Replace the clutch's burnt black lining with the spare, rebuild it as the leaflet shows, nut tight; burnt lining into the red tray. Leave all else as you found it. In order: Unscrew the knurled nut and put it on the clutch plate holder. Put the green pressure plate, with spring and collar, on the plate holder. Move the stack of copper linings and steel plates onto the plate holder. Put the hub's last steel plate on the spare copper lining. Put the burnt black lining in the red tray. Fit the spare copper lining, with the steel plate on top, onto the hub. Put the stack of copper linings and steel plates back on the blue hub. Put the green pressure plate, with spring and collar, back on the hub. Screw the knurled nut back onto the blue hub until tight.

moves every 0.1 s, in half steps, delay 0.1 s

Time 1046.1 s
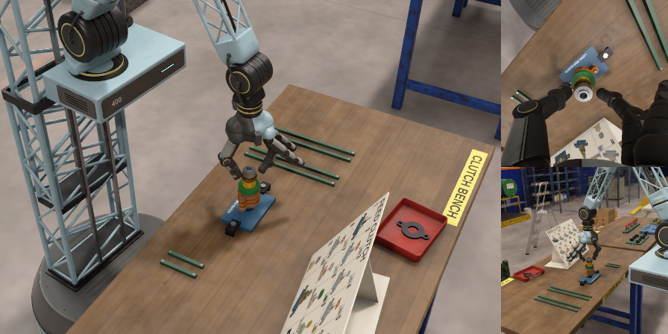C540 R504773580502600500591498541044t500465676i530625657m500532678r470622659e447608612

R499500502502402501500
R498500499500402500500
R500500500500400500500
R500500500500398500500
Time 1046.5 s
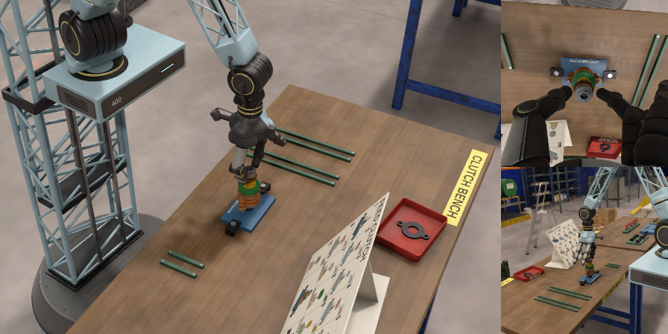C540 R504773580501600501538498592044t500465676i530625657m500532678r470622659e443609606

R498500499500396500500
R498500499500396500500
R500500500500396500500e482510468
R500500500502398501500
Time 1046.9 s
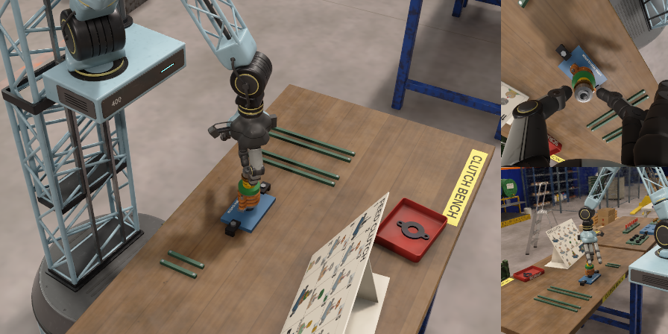C540 R504773580499600501461499592044t500465676i530625657m500532678r470622659e438611598

R500500500502404501500
R498502499500418500500
R500500500500442500500
R502500501501474498500
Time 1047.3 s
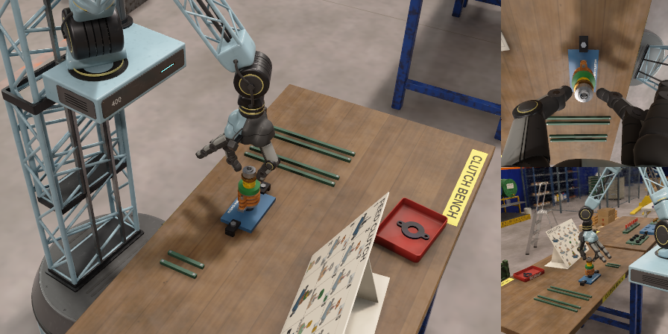C540 R504773580498600501410498544044t500465676i530625657m500532678r470622659e434613591

R500500500501494498500
hold
hold
Rt500504500m500497500r500503498
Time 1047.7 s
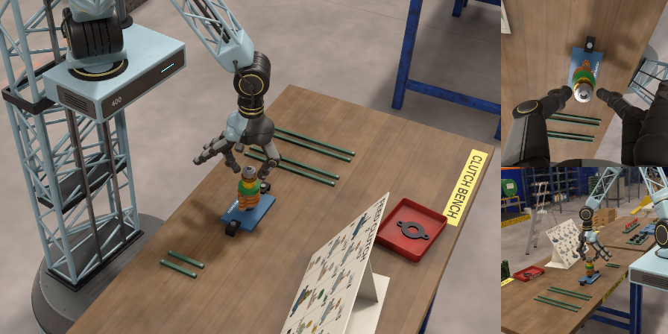C540 R504773580499600501406498533044t500465676i530625657m500532678r470622659e433614589

R500500500500502500500t500505500m500495500e498502496
Rt500505500e497504494
Rt500505500m500495500
Rt500505500m500495500
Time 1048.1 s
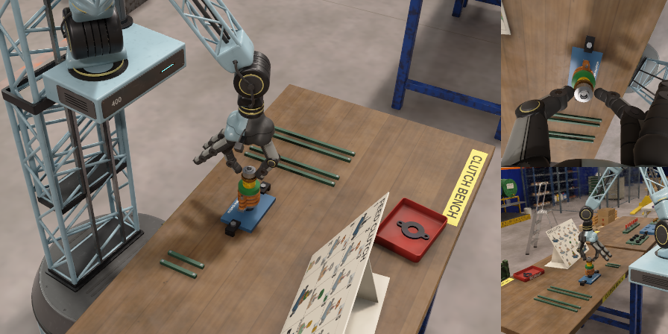C540 R504773580499600501406498534035t500470676i530625657m500528678r470624657e433614588

Rt500500499m500495500
Rt500499500m500499500
R500500500500504500500t500506498i500499501m500494498r500498501
R500500500500522500500t500511497i500495504m500488496r500493506e500500500
R500500500500546500500t500514496i500492507m500483494r500492506
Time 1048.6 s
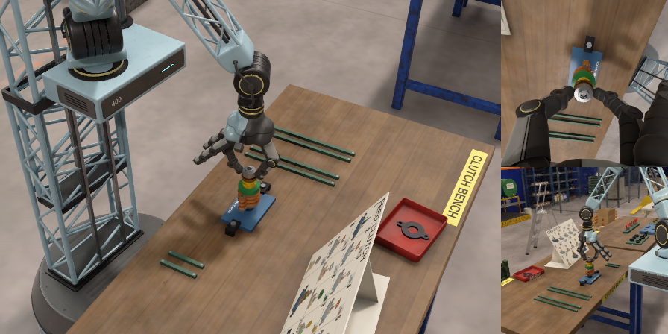C540 R504773580498600501406498535031t500470676i530625657m500525678r470624657e433614588

R499500502500572500500i500493506r500492506
R499498502500594500500i500492506r500492506
R499498502500604500500i500492506r500492505
R500500500500604500500i500492506r500492505
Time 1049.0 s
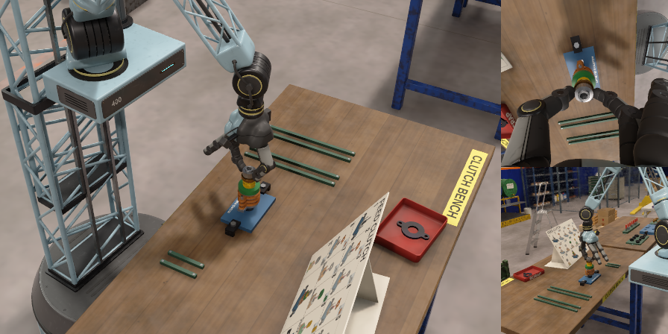C540 R504773580499600502435498576028t500472676i530616664m500523678r470614665e435613593

R500498500500604500500i500492505r500492505
R500498500499604502500i500495503r500493504
R502498501500602500500r500493504
R502498501500600500500i500496502r500493504
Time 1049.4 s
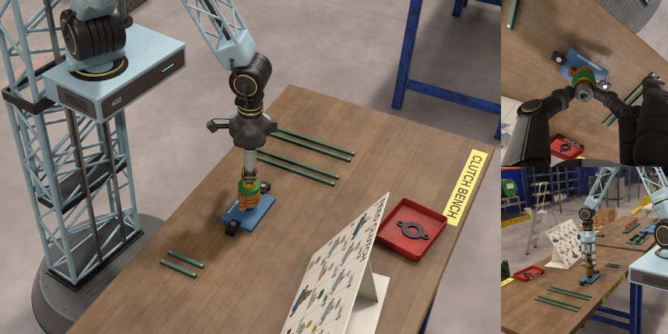C540 R504774580500600502509498600028t500472676i530606671m500523678r470605671e440610601

R500498500500600500500
R500498500500600500500i500495503r500494503
R500498500500598500500i500495502
R500498500500598500500
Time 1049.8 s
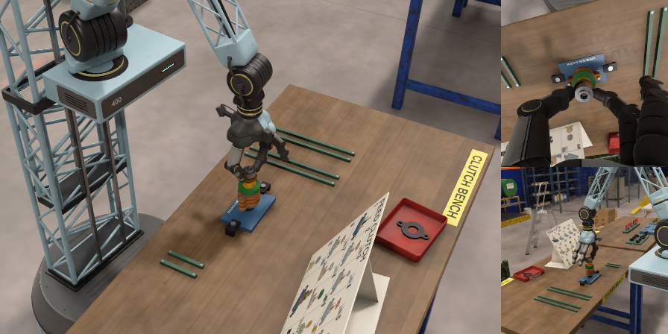C540 R504774580502600501575498566028t500472676i530602673m500523678r470597675e445609608

R500498500500598500500
R500498500499600502500i500496502
R500498500499600502500
R501498498498598499500
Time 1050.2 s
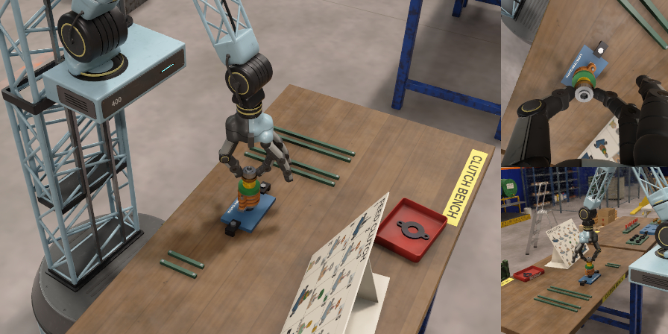C540 R504774580502600500600498497028t500472676i530598675m500524678r470595676e450608615

R501498498498598499500
R501498498500600500500
R501498498500600500500
R501498498498598499500
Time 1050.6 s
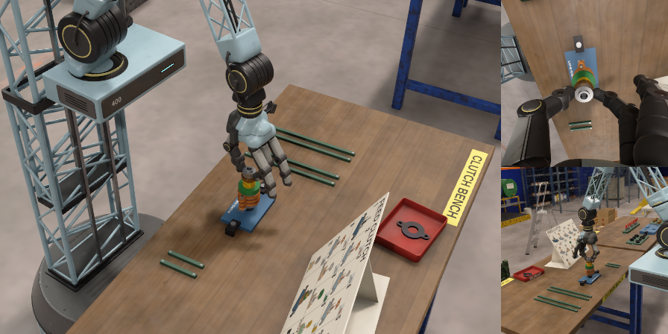C540 R504774580501600499571499429028t500472676i530595677m500523678r470595676e455609622

R499498497498598499500
R499498497500600500500
R499498497500600500500
R498498499500598500500
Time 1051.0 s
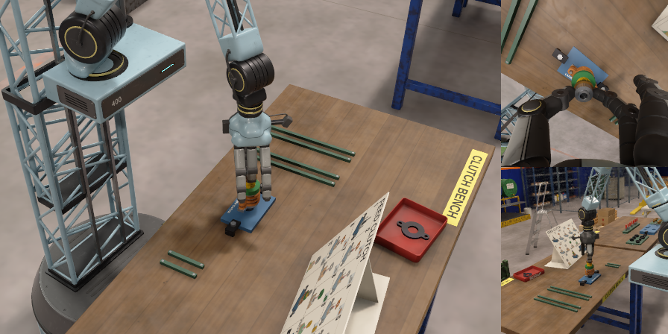C540 R504774580501600498513498401028t500472676i530595677m500523678r470595676e460610629

R498498499497598501500
R498498499497600501500
R498498499500600500500
R498498499500600500500
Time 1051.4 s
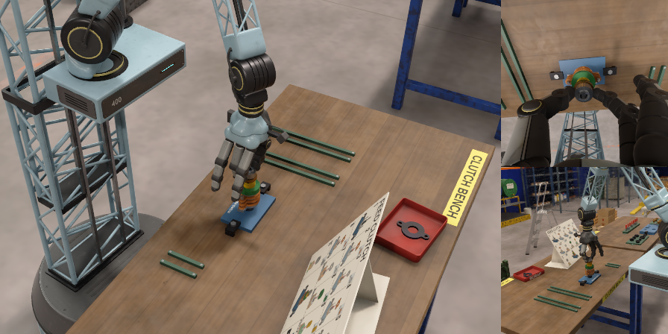C540 R504774580499600498434498425028t500472676i530595677m500523678r470595676e466612638

R498498499500602500500
R498498499498604499500
R498498499498604499500e538524550
R500496500500602500500
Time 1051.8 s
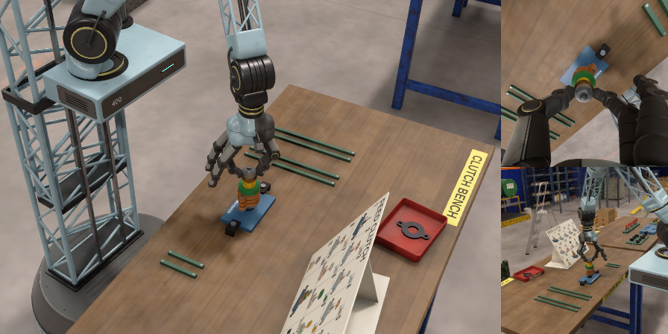C540 R504774580499600500400499492028t500472676i530595677m500523678r470595676e472615646

R500496500500600500500
R498498499500600500500
R498498499500598500500
R500498500500588500500e536536549
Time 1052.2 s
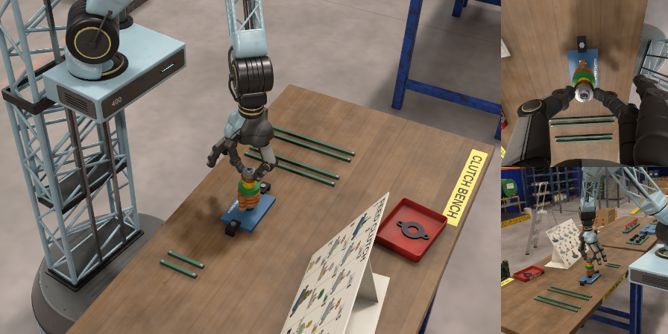C540 R504774580499600501423498564028t500472676i530595677m500523678r470595676e480621655

R500496500500574500500
R500496500499546502500
hold
R498496499500502500500
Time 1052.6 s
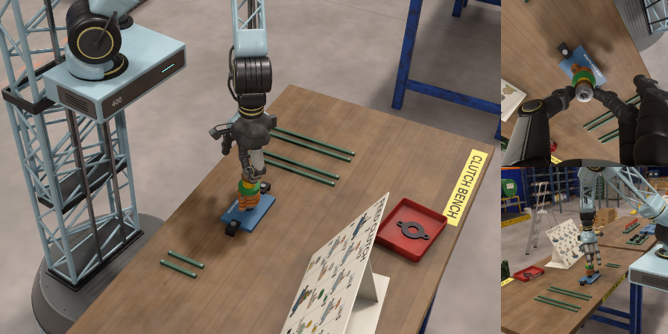C540 R504774580499600502467498594028t500473676i530595677m500524678r470595676e487628663

hold
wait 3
R498494499
hold
hold
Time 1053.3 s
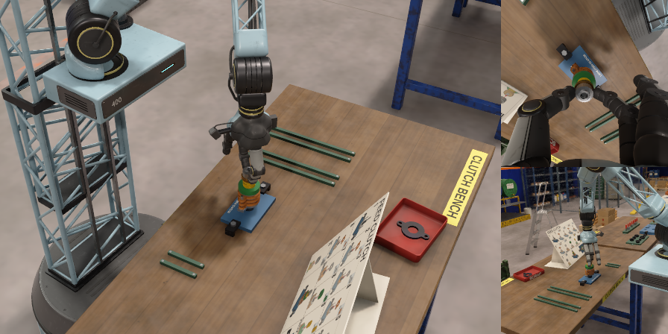C540 R504774580499600502468498595028t500473676i530595677m500524678r470595676e487628663

Rt500510497m500486495e504502509
R498494499500498500500t500504499m500494498e508508514
Rt500499500m500499500e505506512
R497496501500496500500m500500499
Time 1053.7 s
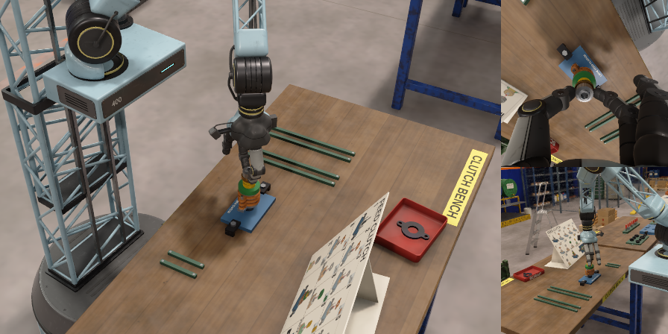C540 R504774580499600502467498594029t500472676i530595677m500525678r470595676e488629665

R497496501500478500500t500499500m500500499
R498498499500456500500t500499500m500501500
R500500500500430500500t500498500m500502500
R500500500500410500500t500494500i500507497m500507500r500507497
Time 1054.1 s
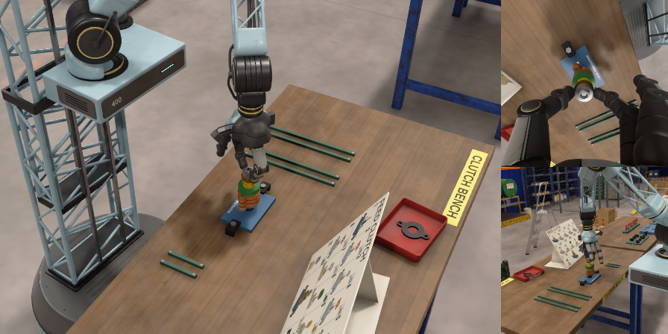C540 R504773580499600502452498588032t500471676i530595677m500526678r470595676e486627663

R498500499500402500500t500494500i500517491r500516491
R498500499500400500500t500496500i500521487r500517490
R500500500501400503500t500499500i500518487r500516490
R500498500499400502500i500512491r500512491
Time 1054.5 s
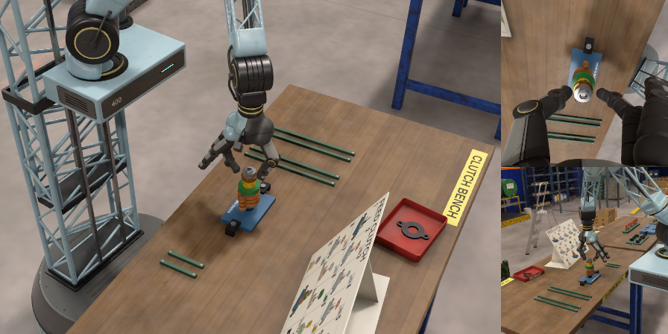C540 R504773580498600500403498525044t500465676i530613667m500532678r470610667e479620654

R501500498500402500500i500509493r500510492
R498500499502402501500r500508494
R500500500502402501500i500502498
R500498500500402500500i500501499e472482465
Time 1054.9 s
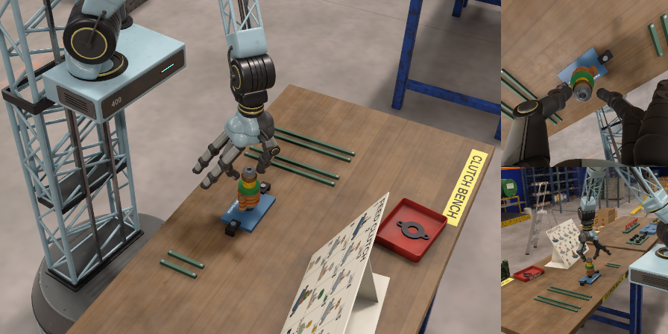C540 R504774580498600499412498452045t500465676i530624658m500533678r470624657e472615646

R500498500500402500500i500501499
R501500498500402500500i500503497
R501500498502402501500
R500500500502400501500
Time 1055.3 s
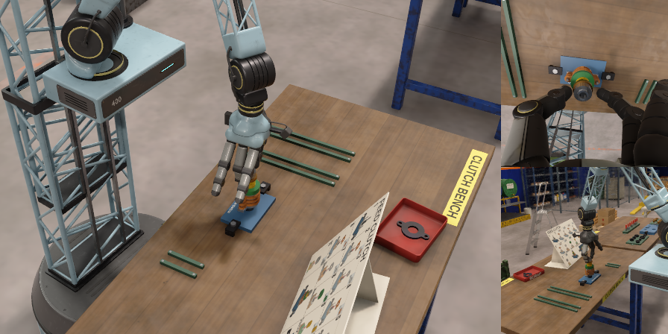C540 R504773579499600498468497405045t500465676i530623659m500533678r470624657e466611638

R500500500502400501500
R500500500500402500500
R502500501500402500500
R499498502502402501500
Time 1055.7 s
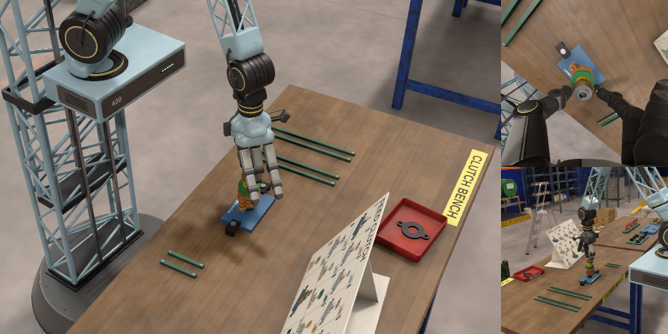C540 R504773579501600498542498409045t500465676i530622659m500533678r470624657e460609629

R500500500502402501500
R500500500502402501500
R500500500502402501500e476500470
R499500502503402499500
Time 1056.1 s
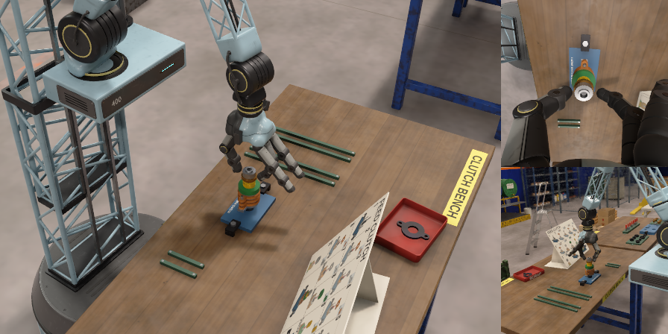C540 R504773580501600499593499463045t500465676i530622659m500533678r470624657e454608622

R499500502501402498500
R500500500500402500500
R500500500500402500500
R502500501502400501500
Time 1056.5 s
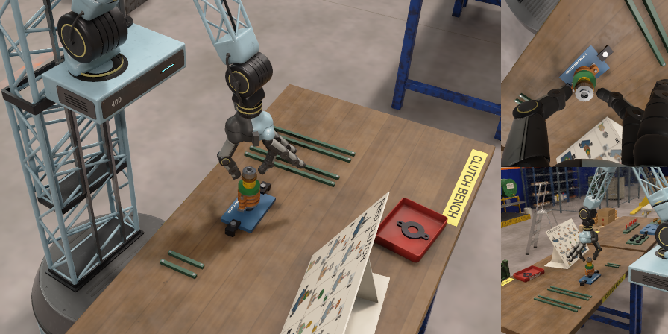C540 R504773580502600500593499536045t500465676i530622659m500533678r470624657e449608615

R499500502502400501500
R497500501500402500500
R499500502500402500500
R500500500500400500500e485504470
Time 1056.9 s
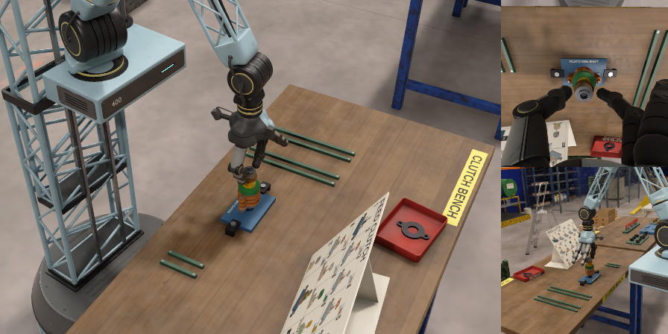C540 R504773580501600501543499590045t500465676i530622659m500533678r470624657e444609607

R500500500500398500500
R500500500502398501500
R498500499502398501500
R498500499500396500500
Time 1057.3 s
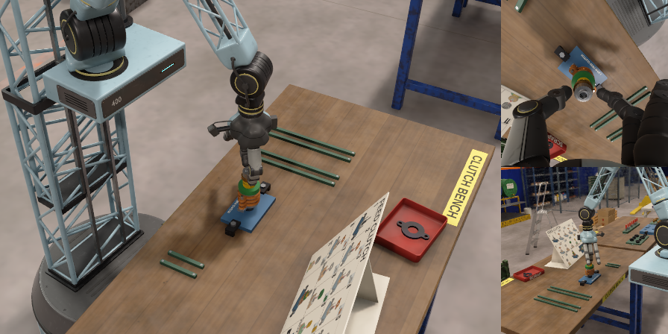C540 R504773580499600501468498595045t500465676i530622659m500533678r470624657e440610600

R498500499500396500500
R500500500500406500500
R501502498500422500500
R500500500500448500500
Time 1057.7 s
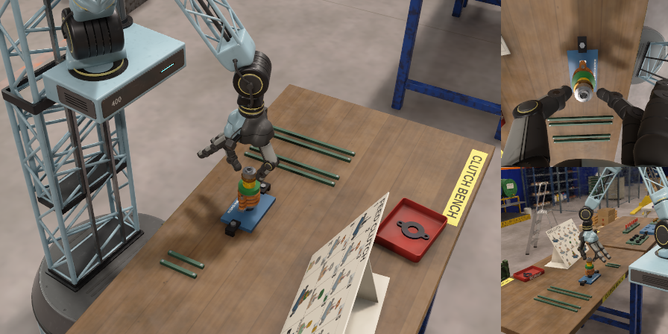C540 R504773580498600500412498548045t500465676i530622659m500533678r470624657e435613592

hold
R499500502501496498500
hold
hold
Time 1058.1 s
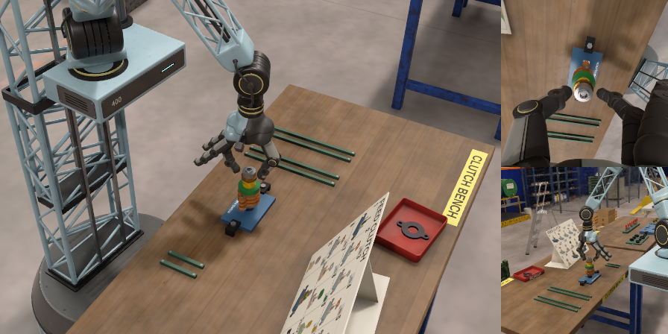C540 R504773580499600500405499532045t500465676i530622659m500533678r470624657e433614590

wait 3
R500502500
hold
R500502500
hold
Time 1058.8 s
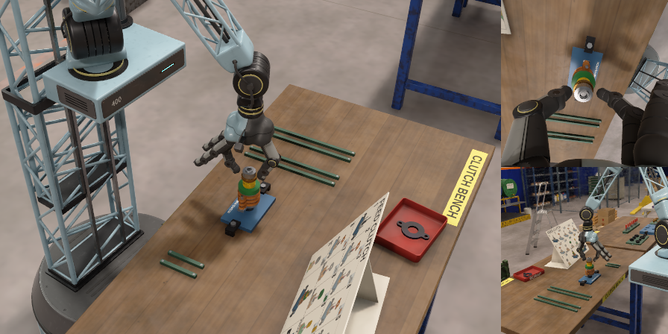C540 R504774580499600500406499533045t500465676i530622659m500533678r470624657e433614590

hold
R500500500500502500500t500503500i500502498m500498500
Rt500506500m500495500
hold
Rt500506500i500503497m500495500
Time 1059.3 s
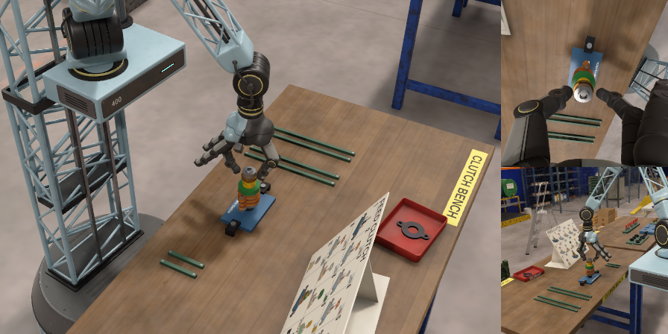C540 R504774580499600500406499534040t500467676i530621660m500531678r470624657e434614590

Rt500506500m500495500
Rt500501500m500495500
Rm500495500
R499500502500504500500t500503499m500499500e497504494
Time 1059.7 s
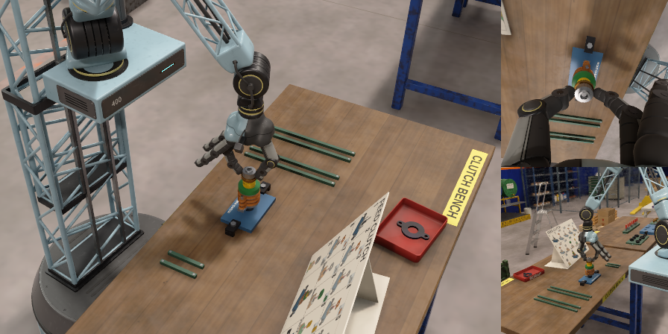C540 R504774580499600500406499534031t500471677i530621660m500526678r470624657e434614590

R500500500500522500500t500511496i500502498m500489496r500499501e497504494
R500500500500546500500t500519494i500499501m500478491r500495504
R500500500500572500500t500524491i500495504m500470486r500491507
R499500502500594500500i500493505m500470487r500492506
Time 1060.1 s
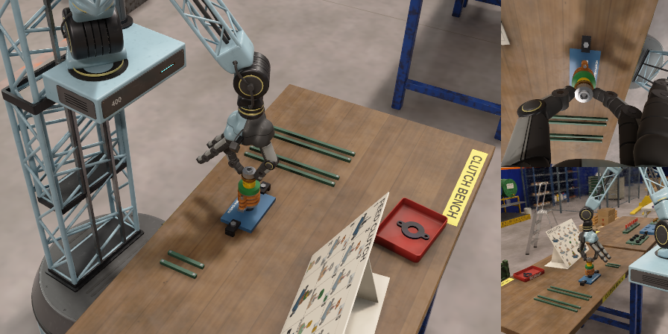C540 R504774580499600501413499549028t500473676i530619662m500523678r470622659e434614590

R499498502500604500500i500492506r500492506
R500498500500606500500t500522492i500492505r500492505
R502500501500604500500i500492505r500492505
R502498501500604500500i500494504r500492505
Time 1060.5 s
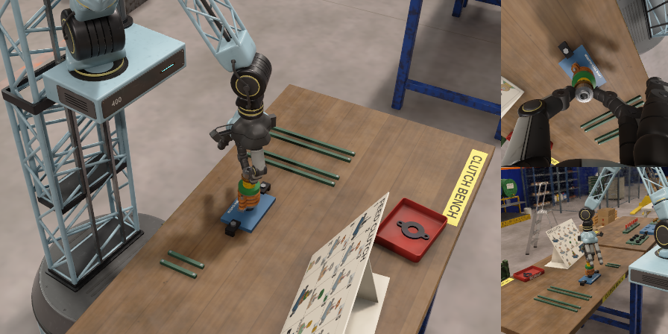C540 R504774580500600501470498595026t500473676i530611668m500523677r470612667e439611597

R502498501500602500500i500493504r500492505
R502500501500600500500i500495503r500492505
R502500501500600500500r500492504
R502498501500600500500i500497501
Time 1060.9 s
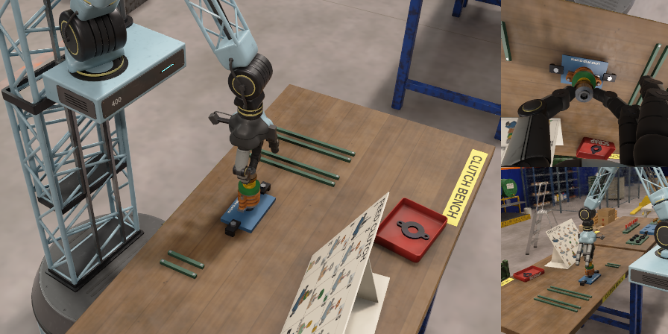C540 R504774580501600502545498589026t500473676i530602673m500523677r470602673e443610604

R501498498500600500500
R503498499500598500500i500498501r500497501
R503498499499598502500i500497501
R501498498497600501500
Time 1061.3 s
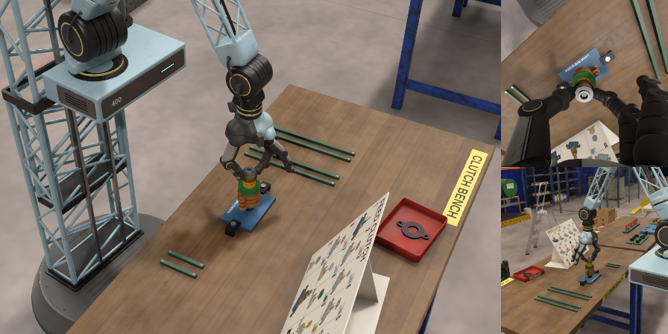C540 R504774580502600501594498534026t500473676i530599675m500523677r470596676e448609611

R501498498498600499500
R501498498498598499500i500498501
R501498498500598500500
R501498498500600500500
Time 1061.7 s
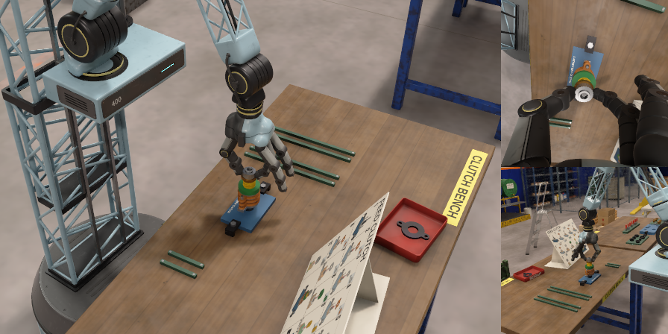C540 R504774580502600499592498461026t500473676i530596676m500523677r470594676e453609619

R501498498500600500500
R499498497498600499500
R499498497497600501500
R499498497499600502500
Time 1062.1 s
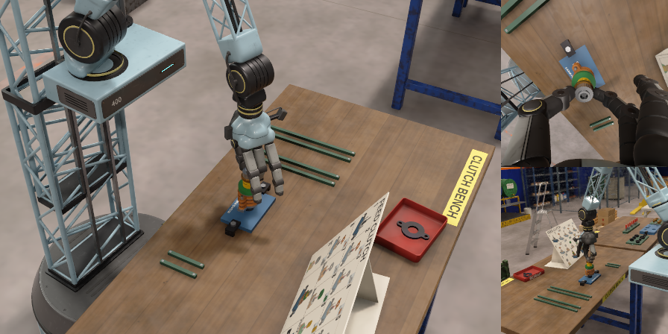C540 R504774580501600499540499408026t500473676i530595676m500523677r470594676e458609626

R499498497500600500500
R499498497498600499500
R499498497498600499500e532512544
R499498497500600500500
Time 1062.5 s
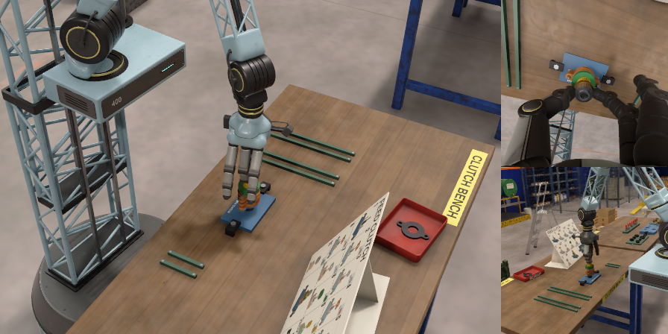C540 R504774580500600499475499403027t500473676i530595676m500523677r470594676e464611634

R499498497500600500500
R499498497497602501500
R498498499497604501500
R498498499500604500500
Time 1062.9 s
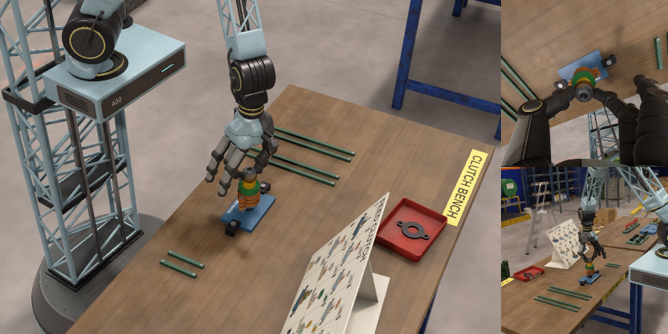C540 R504774580498600499411498454027t500473676i530595676m500523677r470594676e471614643

R498498499500600500500
R498498499500578500500
R498498499500552500500
R500498504500538500500
